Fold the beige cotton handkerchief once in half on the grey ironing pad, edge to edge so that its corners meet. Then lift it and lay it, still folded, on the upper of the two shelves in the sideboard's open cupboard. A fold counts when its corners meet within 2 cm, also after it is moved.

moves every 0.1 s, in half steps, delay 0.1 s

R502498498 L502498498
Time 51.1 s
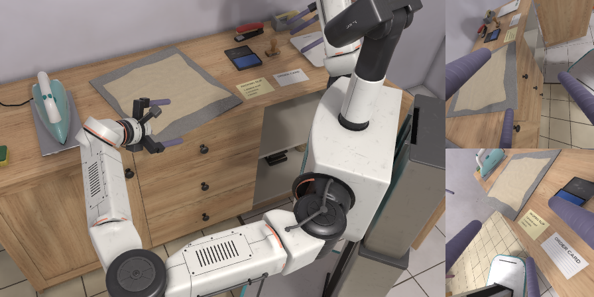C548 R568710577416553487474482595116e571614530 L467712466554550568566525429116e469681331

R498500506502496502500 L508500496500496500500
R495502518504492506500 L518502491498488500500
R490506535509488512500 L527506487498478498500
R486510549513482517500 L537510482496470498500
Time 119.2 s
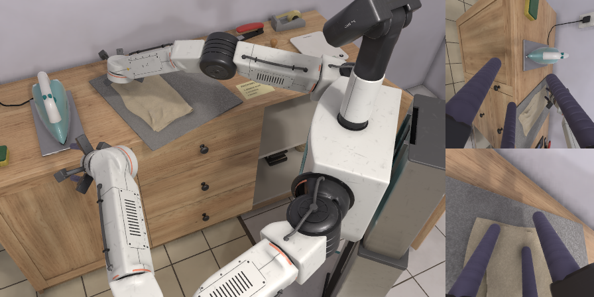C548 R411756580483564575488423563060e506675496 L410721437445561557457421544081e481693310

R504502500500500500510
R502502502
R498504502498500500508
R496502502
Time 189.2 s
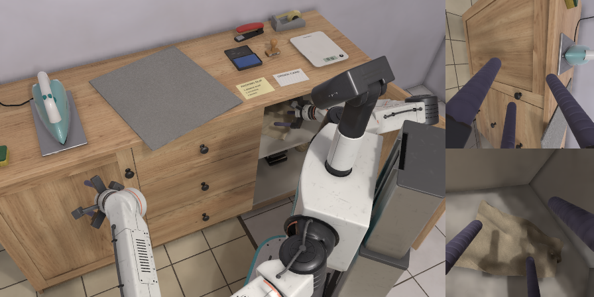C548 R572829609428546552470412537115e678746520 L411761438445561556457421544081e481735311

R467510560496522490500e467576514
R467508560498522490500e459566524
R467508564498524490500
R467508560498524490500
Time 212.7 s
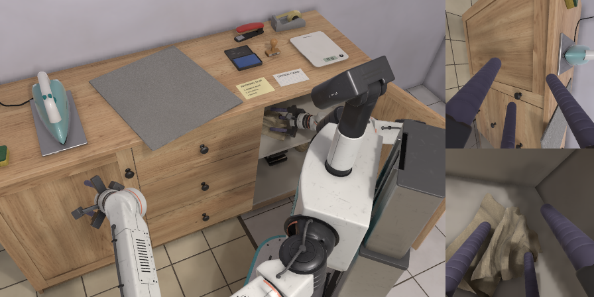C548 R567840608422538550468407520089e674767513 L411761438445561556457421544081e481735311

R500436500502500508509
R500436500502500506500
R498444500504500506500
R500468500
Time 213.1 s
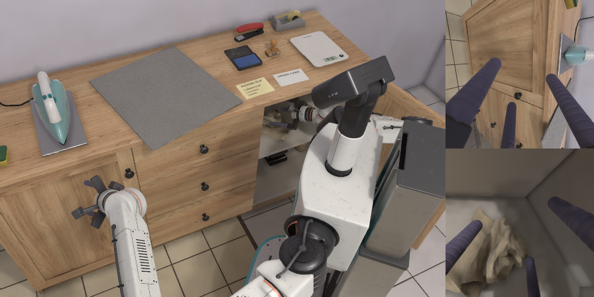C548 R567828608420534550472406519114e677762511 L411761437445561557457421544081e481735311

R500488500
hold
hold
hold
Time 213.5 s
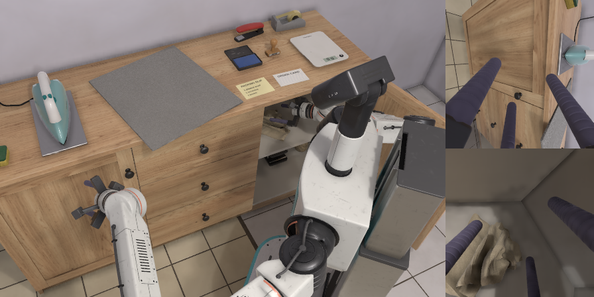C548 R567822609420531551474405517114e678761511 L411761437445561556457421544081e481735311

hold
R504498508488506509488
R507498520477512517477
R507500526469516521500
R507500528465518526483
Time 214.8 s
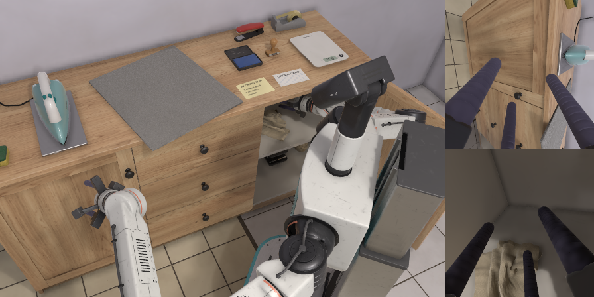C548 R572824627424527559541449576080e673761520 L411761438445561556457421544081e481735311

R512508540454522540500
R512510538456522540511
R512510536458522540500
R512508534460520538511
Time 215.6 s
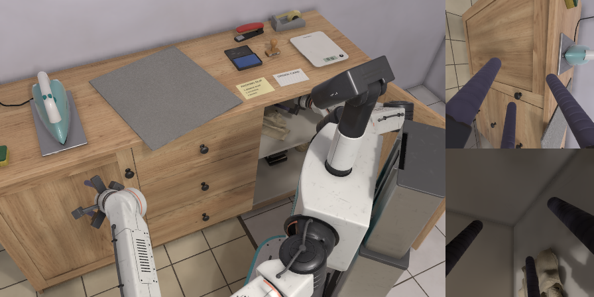C548 R577830643429523567570535562113e666762531 L411761438445561556457421544081e481734310

R504502510489508513500
R504498502498502504500
hold
hold
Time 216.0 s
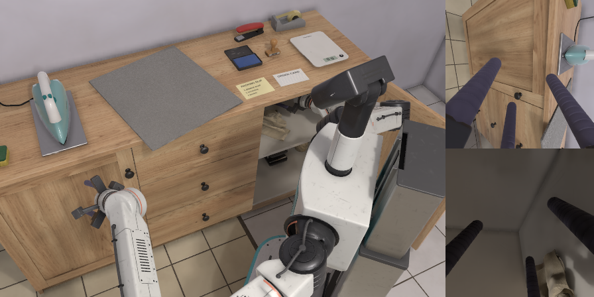C548 R578831646430522568568549554113e665762533 L411761438445561556457421544081e481734310

R499502482498498498485
R500506464494494496460
R504512448492492494460
R503514438490490492460
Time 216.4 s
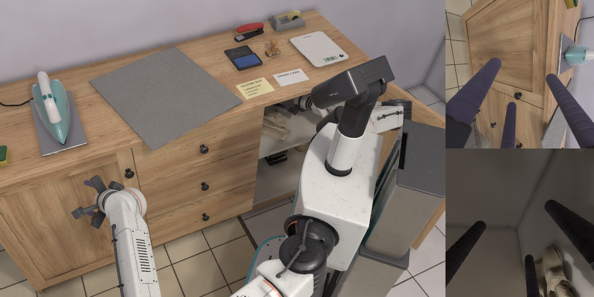C548 R578832643430524567568549554104e666760532 L411761438445561556457421544081e481734310

R505516432488490491468
R503518432488488493477
R503516436490488494500
R501514444492490494500
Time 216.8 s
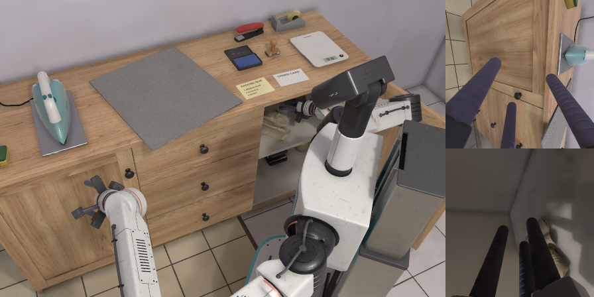C548 R579836628426535558567550555033e671752530 L411761437445561556457421544081e481735310

R502516460494494494500
R503518474494496494500
R501522488
R500526496498498496500
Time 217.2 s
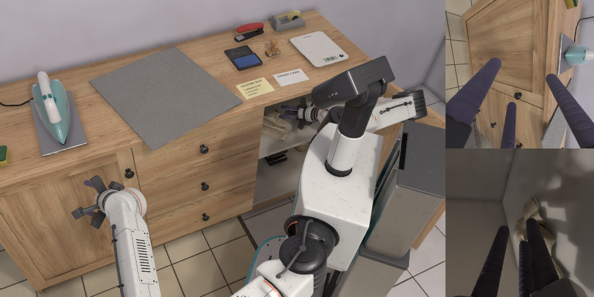C548 R579840619425541552566550555033e672747530 L411761438445561556457421544081e481735311

R500526498
R500522500498500498500
R500518500
R500514498
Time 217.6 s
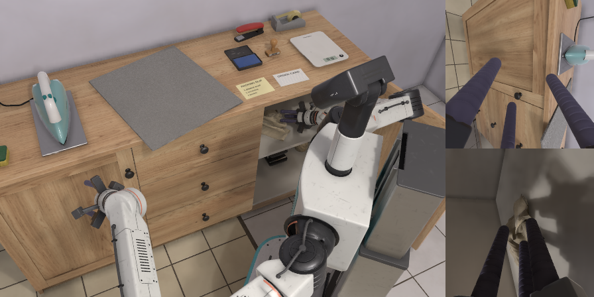C548 R579847618426544551567550555033e670750532 L411761438445561556457421544081e481735311

R502512498
R502510500
R500506498
R502504498
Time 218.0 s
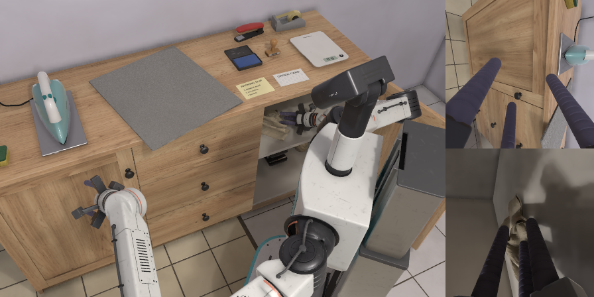C548 R579850618426544551567550555033e669752533 L411761438445561556457421544081e481734311

hold
hold
R502502500500500498497
R502502500500500498492
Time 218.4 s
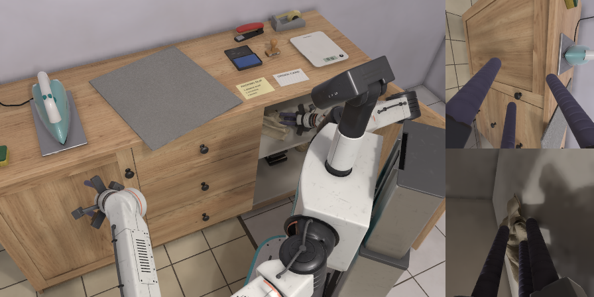C548 R579850618426544551567550555032e669752533 L411761437445561556457421544081e481734310

R502502496
R500502494500500498494
R498502494498500498500
R498500494498500498494
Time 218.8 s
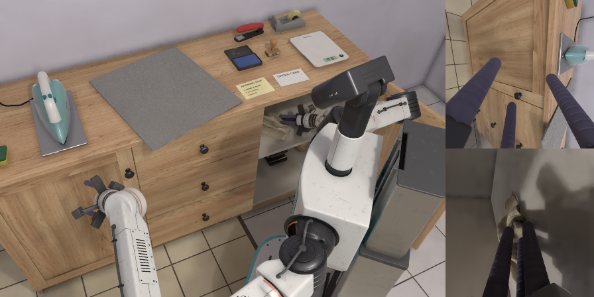C548 R578851617426545551567550554018e669752532 L411761438445561556457421544081e481735311

R498500492
R498500494500500500497
R498500494
R500500494
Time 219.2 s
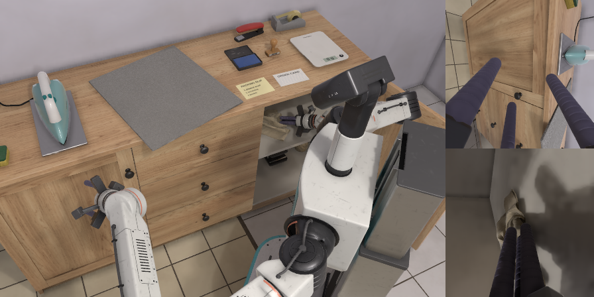C548 R578852616426545550568550554009e669752532 L411761438445561556457421544081e481735311

hold
hold
R500500498500500500495
R500500498500500500495
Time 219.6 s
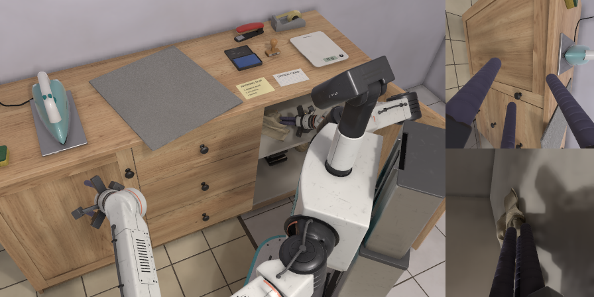C548 R578852616426545550568550554009e670753532 L411761437445561557457421544081e481734311

R500500498500500500495
hold
R500500498
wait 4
R500494498502498498500
R500486498504500500500
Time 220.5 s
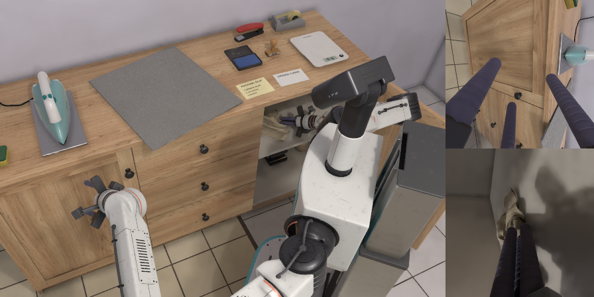C548 R578852616426545551568550554008e670753531 L411761437445561556457421544081e481735311

R502476502506502504500
R506466506508502506500
R511460512508502506500
R517458517508504508490
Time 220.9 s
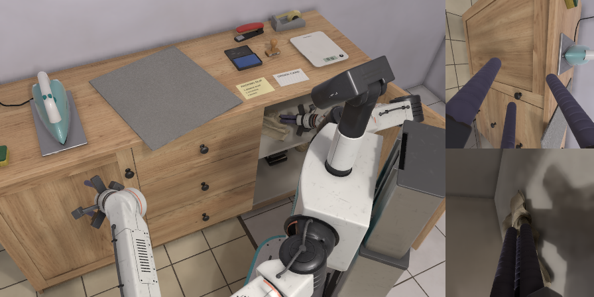C548 R578847616426542553567549556008e672753528 L411761438445561556457421544081e481735311

R521456521510506508500
R515470515508504506500
hold
R500498500
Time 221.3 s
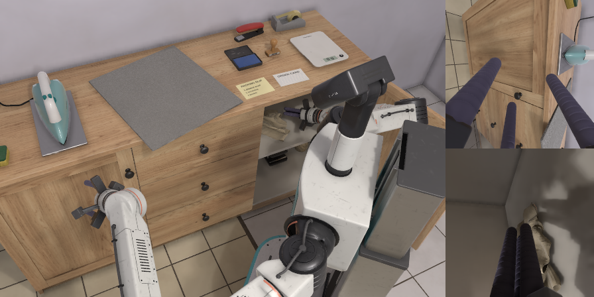C548 R582839620426535557567548557008e674752525 L411761437445561557457421544081e481734311

hold
hold
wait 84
R492494494490506504510
R480490491482512511529
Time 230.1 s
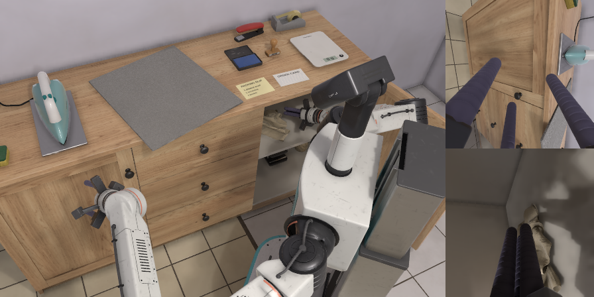C548 R582839620426535558567548557008e674753525 L411761438445561556457421544081e481735311

R473488487479516515500
R473488487475516515540
R471488489473516515520
R471488489475518515510
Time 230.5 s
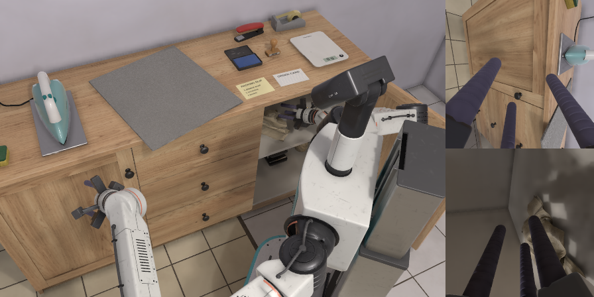C548 R577838618429537560567561543043e675756521 L411761438445561556457421544081e481735311

R471488487477518515500
R475490487479514513500
R482500491482510509500
R488510495488506505500
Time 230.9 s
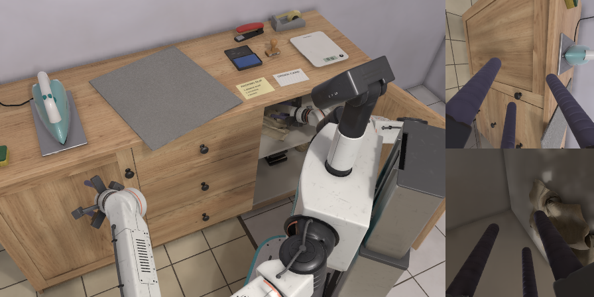C548 R570836616432541561562576519064e674767513 L411761437445561556457421544081e481734311

R494518498494504502500
R500522498
R502524498
R502520500
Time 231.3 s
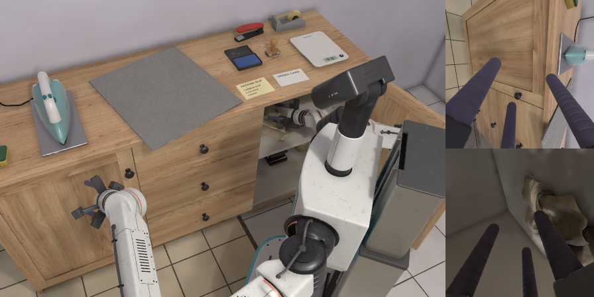C548 R568840615433543561561578512064e672772511 L411761437445561556457421544081e481734311

R502516500
R502512500
R500510500
R500508498
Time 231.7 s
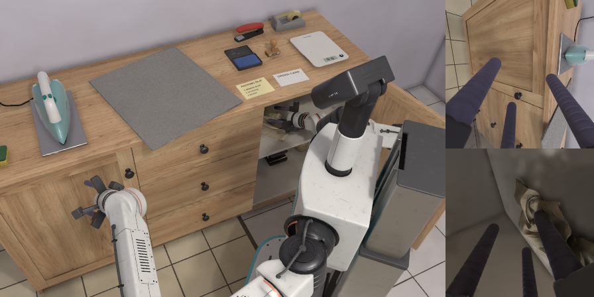C548 R569844615433542561561578512064e671773512 L411761437445561556457421544081e481734311

hold
hold
hold
R502502500
hold
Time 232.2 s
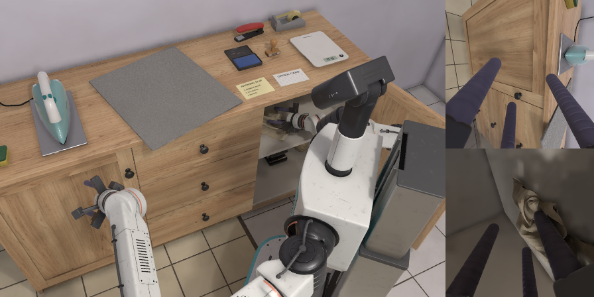C548 R568845615433542561561578512064e671773512 L411761437445561557457421544081e481734311

R504502504
R507502512
R509502520
R513502525500502500500
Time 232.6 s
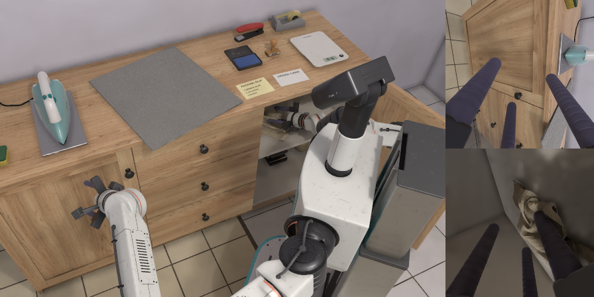C548 R569845617433542561561578512063e671772514 L410761437445561557457421544081e481734310

R515502531500504500500
R516502533500504500500
R518502537500504500500
R520502537
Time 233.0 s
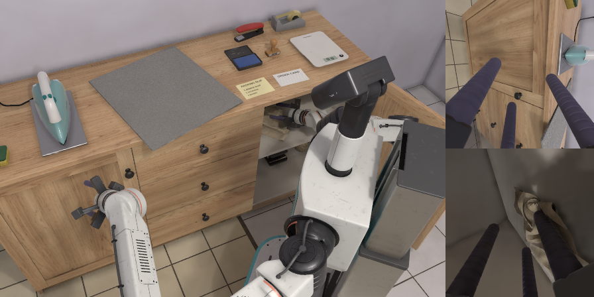C548 R572845624434542563561578511064e670769520 L411761437445561557457421544081e481735311

R520502537500502500500
R518502537502502498500
R518504537506500492500
R516506533509498488500
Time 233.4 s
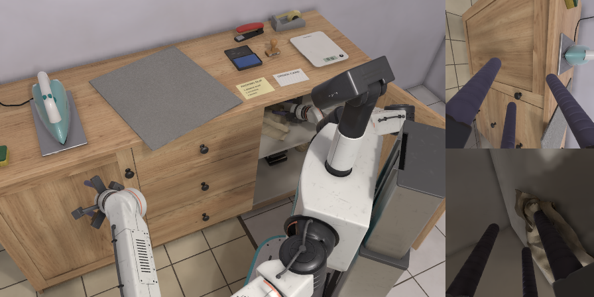C548 R575845632436542564562578512063e668763528 L411761437445561557457421544081e481735311

R515506531513496487500
R515506529513494485500
R513506527511494485500
R513506527510496490500
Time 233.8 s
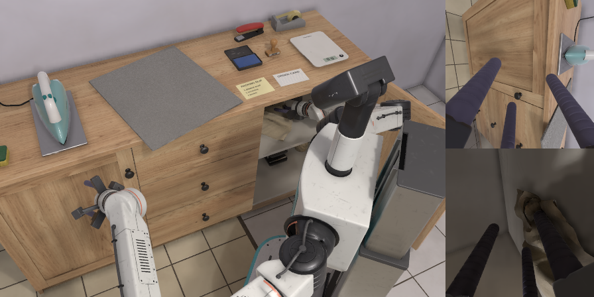C548 R578846638437542565568570520064e665762532 L411761437445561557457421544081e481734311

R513504523506500494500
R509502516
R506502508502500498500
hold
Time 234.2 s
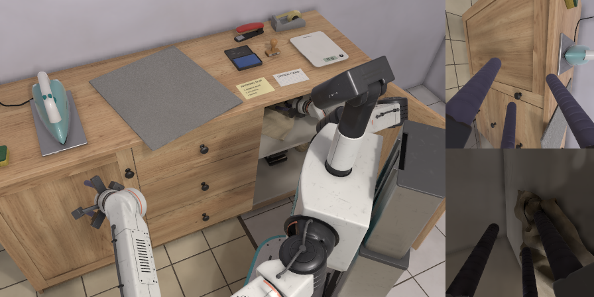C548 R580846643438542567571565525064e663761535 L411761437445561557457421544081e481734310

hold
R502506496508492492500
R500508492515482483500
R499510488517478481500
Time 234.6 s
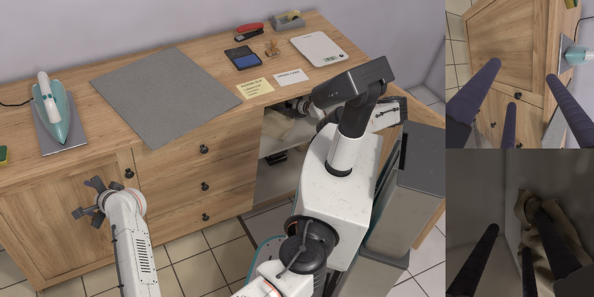C548 R580847643438542566573562529063e663761536 L411761437445561557457421544081e481734310

R502510490515480481500
R502510492513484483500
R502510494511488485500
R504508496506494492500
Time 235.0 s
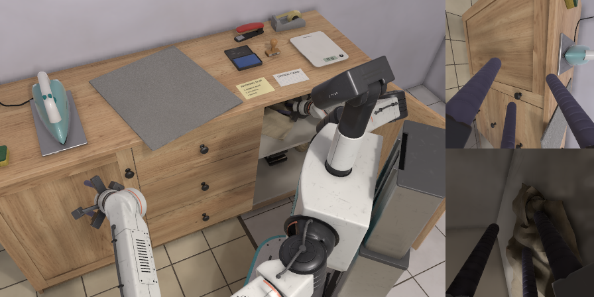C548 R579848642434543562575547547064e662757539 L411761437445561557457421544081e481734310

R504508498
hold
R504508498498500498496
hold
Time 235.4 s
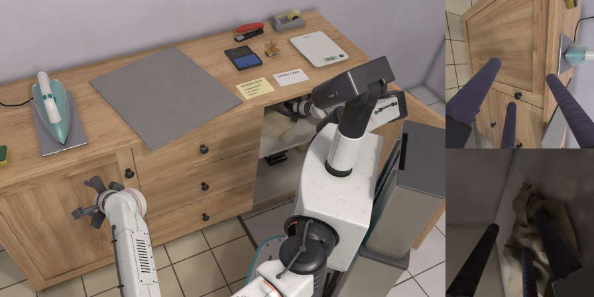C548 R579848641434543562575543550063e662757539 L411761437445561557457421544081e481734310

R504508498500500498500
hold
hold
hold
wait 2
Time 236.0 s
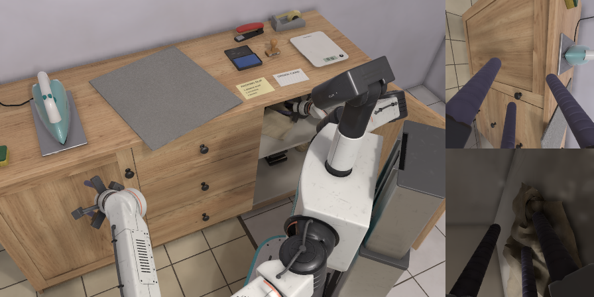C548 R579849641434543561575543550059e662757539 L411761437445561557457421544081e481735311

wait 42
R502506498498500498490
R502508494498500498490
R500510490500500498490
R497512488500500498490
R498510490498500498490
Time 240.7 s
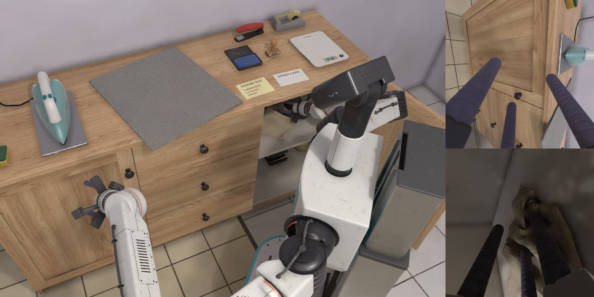C548 R579849640434543561575543550049e662758539 L411761437445561557457421544081e481735311

R497512488498500498490
R498510490498500498490
R497510488498500498490
R498510490498500500490
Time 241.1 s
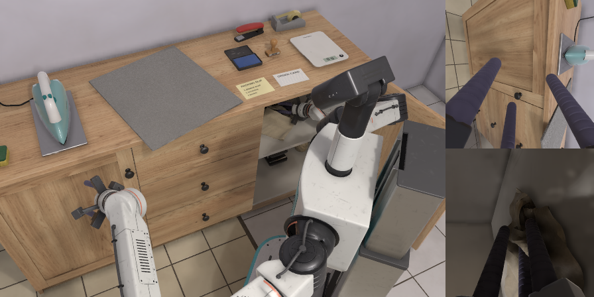C548 R578850639434544561575542550028e662759538 L411761437445561557457421544081e481734311

R497510488498500500490
R497508488498500498491
R497510488
R498510490498500500495
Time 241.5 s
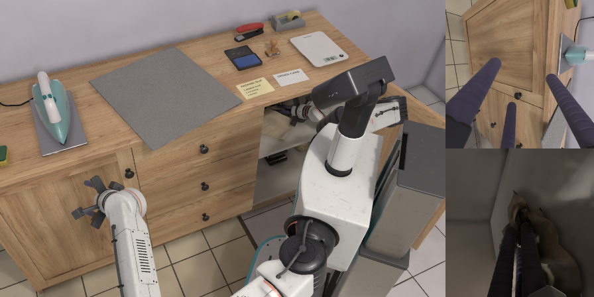C548 R577851637435544561576542550011e663761536 L411761437445561557457421544081e481734311

R500510492498500500495
R502510494498500498495
R502510496496500498495
R502510496496500498495
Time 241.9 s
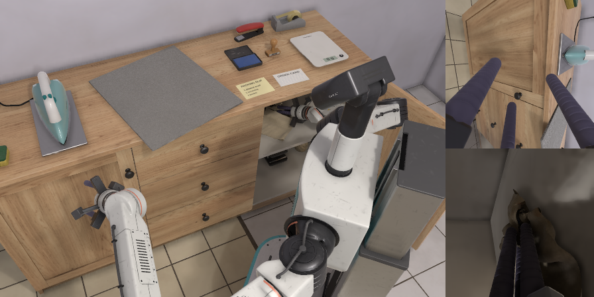C548 R577851636435544562576542550009e663762535 L411761437445561557457421544081e481734311

hold
R502508496
hold
R502502496498500502500
R502494496498500506500
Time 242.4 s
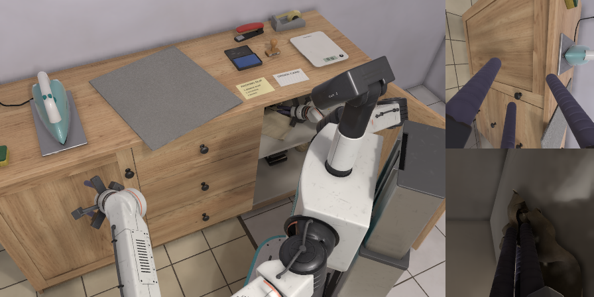C548 R577852636435545561576542550009e663762535 L410761437445561557457421544081e481735311

R502484498500500508500
R502472498502500506500
R502464498506502508500
R500458496508502510500
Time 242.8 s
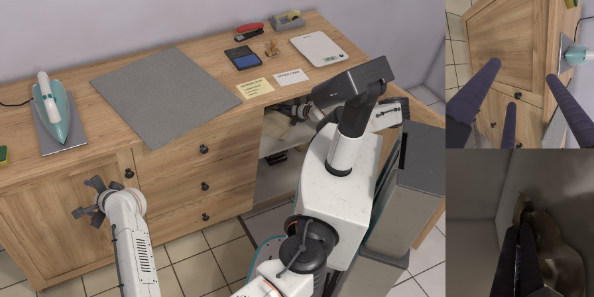C548 R577848636433541562574546550009e664760534 L411761438445561556457421544081e481735310

R500454496508502510500
R500452498508504510500
R500452498510504510500
R500452496510504510500
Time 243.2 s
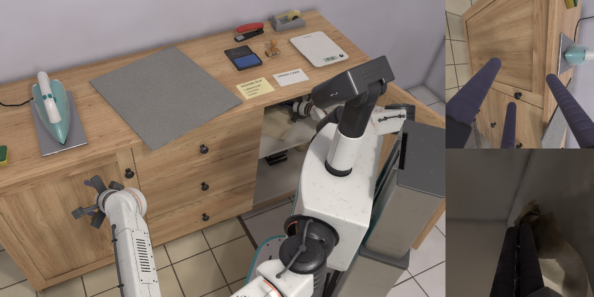C548 R577838635432532566572547551009e668762528 L411761438445561556457421544081e481734311

R500452496511504512500
R502454496511502512500
R500460496508502510500
R500468498508504508500
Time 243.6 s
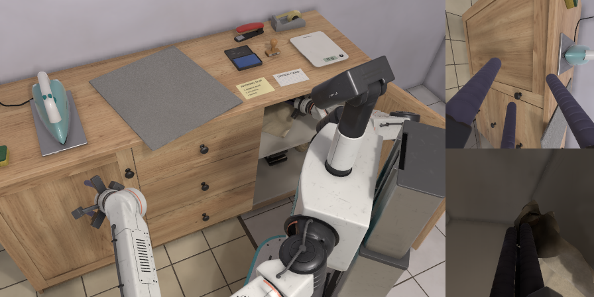C548 R577828635432522570569549553009e670766521 L411761438445561556457421544081e481734311

R500478498506502506500
R502488498
R502496498
hold
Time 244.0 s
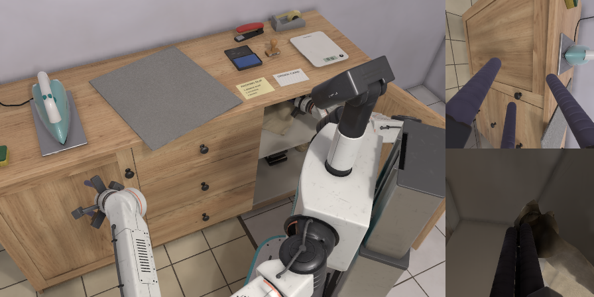C548 R577825634432517571568549554009e671768518 L411761438445561556457421544081e481734311

hold
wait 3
R502506504498500498500
R502516510496498496500
R505528518494494492500
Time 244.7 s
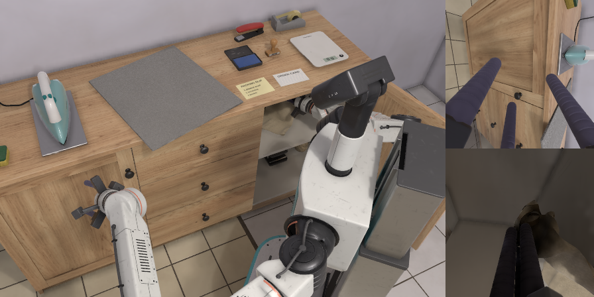C548 R577825635432518571569549553009e671768519 L411761437445561556457421544081e481734311

R505536524492492490500
R503540526490494490500
R503542526489494488500
R505540520491496488500
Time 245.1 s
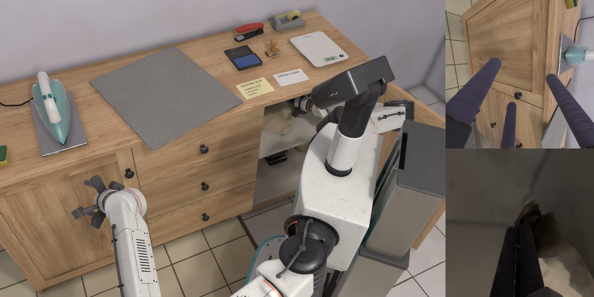C548 R578835641430528565569548554009e667760531 L411761438445561556457421544081e481734310

R502538510491500488500
R502536500489500488500
R504534494492500490500
R504532490494500490500
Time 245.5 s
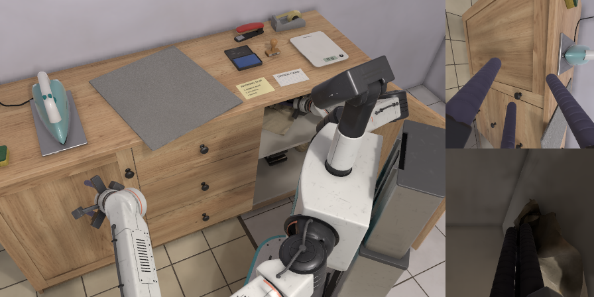C548 R578843643431537562572546552009e662757539 L411761438445561556457421544081e481734310

R503528488496500490500
R503524488498500492500
R502518492500500494500
R502514496
